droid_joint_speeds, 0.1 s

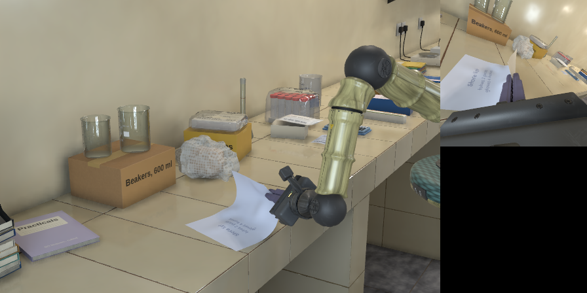R joints -17 58 9 104 -84 89 -59, 565 -17 97, 27 -94 -19, -69 -33 64, 2. Torso joints 779. Camera 970 1328 638, -19 -94 -28, -98 20 -1

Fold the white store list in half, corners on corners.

[-0.04, 0.02, -0.03, -0.03, 0.01, 0.07, -0.05, 1.00, 0.000]
